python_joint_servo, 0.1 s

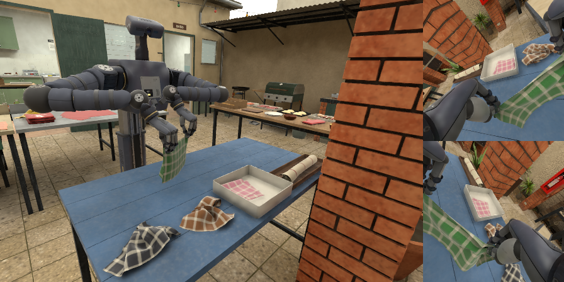R joints 67 66 -75 125 59 -57 34, 481 -198 213, 2 1 -100, 87 50 2, 0, tips 16 39 124, 22 52 126, 1 51 125, -13 47 122, -28 49 109. L joints 77 12 -91 123 46 -115 121, 399 -7 212, 0 -1 -100, -95 -31 0, 0, tips 15 -42 124, 22 -52 126, 7 -49 125, -13 -47 121, -28 -49 109. Torso joints 763. Base. Camera 1105 -740 529, -57 75 -32, 79 62 4
right.servo_j([1.164, 1.146, -1.302, 2.181, 1.025, -1.002, 0.591])
right.gripper.move(0.000)
right.move_thumb(0.016, 0.039, 0.124)
right.move_index(0.022, 0.052, 0.126)
right.move_middle(0.001, 0.051, 0.125)
right.move_ring(-0.013, 0.047, 0.122)
right.move_little(-0.028, 0.049, 0.109)
left.servo_j([1.349, 0.207, -1.588, 2.153, 0.811, -2.009, 2.117])
left.gripper.move(0.000)
left.move_thumb(0.015, -0.042, 0.124)
left.move_index(0.022, -0.052, 0.126)
left.move_middle(0.007, -0.049, 0.125)
left.move_ring(-0.013, -0.047, 0.121)
left.move_little(-0.028, -0.049, 0.109)
torso.move(0.763)
base.move(0.000, 0.000, 0.000)

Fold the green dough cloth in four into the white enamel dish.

right.servo_j([1.183, 1.067, -1.309, 2.149, 1.047, -1.013, 0.545])
right.move_thumb(0.021, 0.078, 0.102)
right.move_index(0.018, 0.027, 0.114)
right.move_middle(0.005, 0.040, 0.120)
right.move_ring(-0.013, 0.048, 0.122)
left.servo_j([1.417, 0.233, -1.645, 2.212, 0.899, -2.011, 2.265])
left.move_thumb(0.021, -0.079, 0.101)
left.move_index(0.018, -0.026, 0.113)
left.move_middle(0.005, -0.039, 0.119)
left.move_ring(-0.013, -0.046, 0.121)
left.move_little(-0.028, -0.050, 0.109)
